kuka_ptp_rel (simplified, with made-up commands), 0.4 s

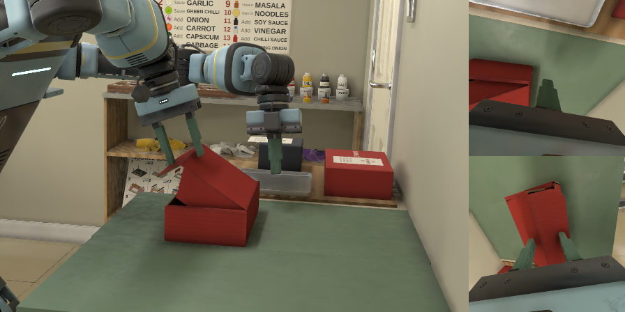R joints 145 18 -108 112 88 -73 3, 487 -34 941, 34 -1 -94, -94 0 -34, 48. L joints 116 23 -82 68 91 -80 -49, 651 110 891, 10 -25 -96, 99 -4 11, 0. Torso joints 359. Base. Camera 734 -1217 1192, -13 97 -20, 99 14 4

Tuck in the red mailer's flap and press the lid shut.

R: PTP_REL {A1 0.22, A2 -0.10, A3 0.17, A4 -0.08, A5 0.21, A6 -0.18, A7 -0.03}
L: PTP_REL {A1 -1.80, A2 -13.58, A3 -1.92, A4 -14.30, A5 2.63, A6 0.61, A7 0.81}
SET_torso({t1 -1.5})
